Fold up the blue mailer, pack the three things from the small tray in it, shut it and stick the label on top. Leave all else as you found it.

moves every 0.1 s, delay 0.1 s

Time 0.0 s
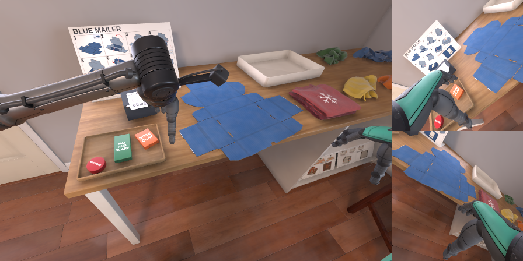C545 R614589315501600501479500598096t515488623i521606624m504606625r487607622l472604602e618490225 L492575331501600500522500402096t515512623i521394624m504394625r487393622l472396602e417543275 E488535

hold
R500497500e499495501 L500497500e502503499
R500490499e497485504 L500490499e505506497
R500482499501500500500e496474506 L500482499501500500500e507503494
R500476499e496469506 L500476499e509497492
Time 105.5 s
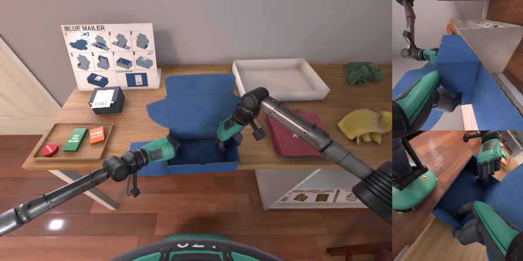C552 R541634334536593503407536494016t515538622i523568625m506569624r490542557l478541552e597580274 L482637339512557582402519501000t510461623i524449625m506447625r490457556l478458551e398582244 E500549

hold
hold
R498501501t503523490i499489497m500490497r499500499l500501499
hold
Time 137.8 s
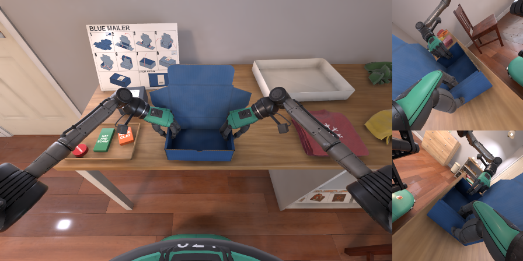C552 R541634345484599502402484490012t517537623i523564624m506562623r489544556l478542551e595582272 L480634347514599504401514500012t517466624i523440625m506438623r490456556l478458550e417582273 E500549

Rt499485501i501508501m500509502r500498504l500499504 Lt499513500i500489500m500489502r500502506l501503504
Rr501497507l501498504 Lr500503510l501501505
Rt499496501r501496506l501498506 Li501496500m500499501r500502508l501503504
Rr500499505 Lt499501500r500501507l501501505
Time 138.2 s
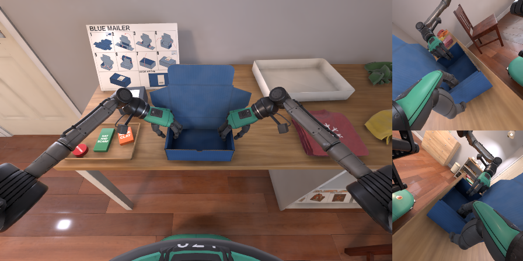C552 R540634346484599502402484490036t516522624i524572625m506572625r490541561l478540554e595582273 L481634347514599504401514500036t516478624i523429625m506427625r490459562l478460555e417582273 E500549

Rr500499505l501499504 L500502500m500501500r500501508
Rr500499506
Rr500499506 Lr500500506
Rr500500505l500500501 L500503500r500499505
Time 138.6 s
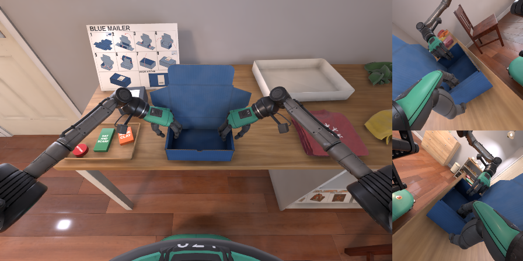C552 R541633346484599502402484490036t515521624i524572625m506572625r490539566l479539559e595582273 L480633348514599504401514500036t515479624i524428625m506428625r490461568l479461559e417582273 E500549

R500502500499500499500r500501504 L501502500499500501500
R497491499499503491500 L503492500498501508500
R494477496499507481500 L505480500497502517500r499500503
R495465496499508482500r500501499 L505469500498502518500r499500500
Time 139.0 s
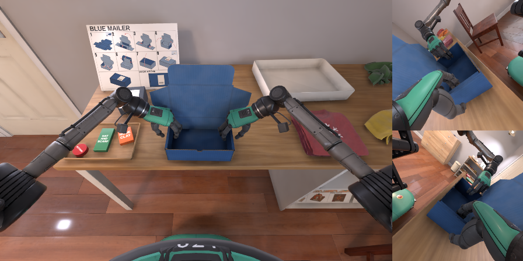C552 R540631345493600502400493493036t515521624i524572625m506572625r490539570l479539560e598580273 L481631347507600502400507501036t515479624i524428625m506428625r490460572l479461559e417579275 E500549

R500460496499507490500r500501497 L502465499499501513500r500501497
R513458495504502500500r500500498 L494464497499500504500r500500496
R528459493509497506500r500500498 L484464496499499494500
R542463490514494507500 L470471493499497492500r500500498
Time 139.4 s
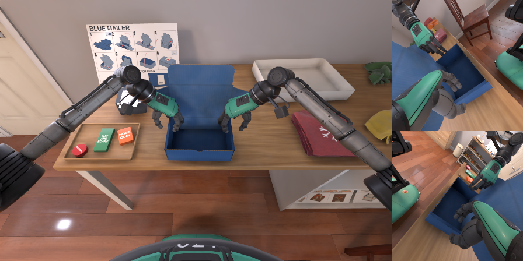C552 R543614343504600506400504500036t515521624i524572625m506572625r490540568l479539560e606575270 L479616346493600501400493502037t515479624i524428625m506428625r490461569l479461559e414574278 E500549

R551467488519492504500 L459482488499495496500r500500498
R556470487521491502500r500500499 L453488486500494499500
R556471487520491502500 L453489486500495500500
R538480491514494501500 L468493491500497500500r500499499
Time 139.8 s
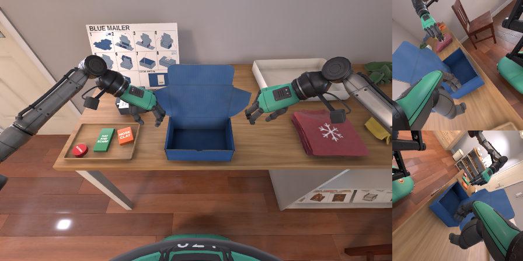C552 R564599339496594533401500488036t515521624i524572625m506572625r490540567l479539560e623565252 L461608341499600501400499494037t515479624i524428625m506428625r490461567l479461559e400571267 E500549

L488497497
hold
R501501502
hold
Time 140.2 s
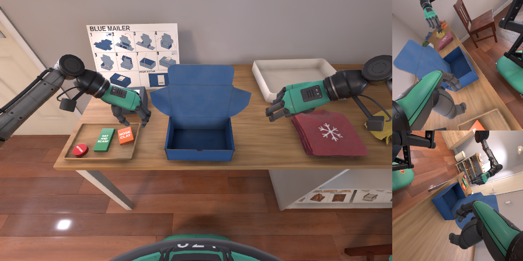C552 R571595337494591541401501484036t515521624i524572625m506572625r490540566l479539560e625563249 L456607340499600501400499493037t515479624i524428625m506428625r490460567l479461559e399570265 E500549

L500500499
L500500498
R500499498 L500499497
R500499498 L500499498
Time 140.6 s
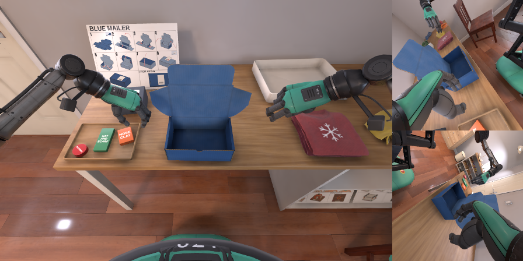C552 R571595337494591541401501484036t515521624i524572625m506572625r490540566l479539560e625563249 L456607340499600501400499493037t515479624i524428625m506428625r490460567l479461559e398570265 E500549

hold
hold
L479507502t500504500i500496500m500496500
L458514504499502500500t500509500i500490500m500490500
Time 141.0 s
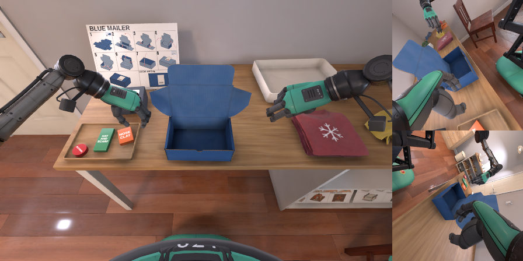C552 R571595337494591541401501484036t515521624i524572625m506572625r490540566l479539560e626563248 L455607339499600501400499493037t515479624i524428625m506428625r490460567l479461559e397570264 E500549

L449517505499503500500t500515500i500485500m500485500
L449518506500503500500
L450518506500502500500
L451516506500503500500
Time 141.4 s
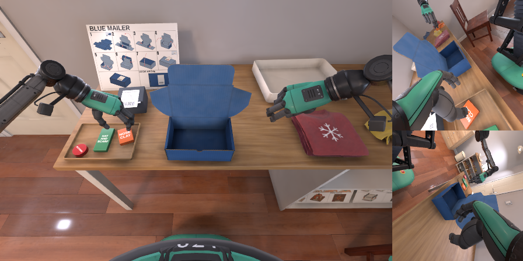C552 R571595337494591541401501484036t515521624i524572625m506572625r490540566l479539560e626563248 L434615342500600500400500496065t515493624i524413625m506413625r490460567l479461559e396568262 E500549

L451516506500503500500
L454516505500502500500
L471510503
L490503501500501501500
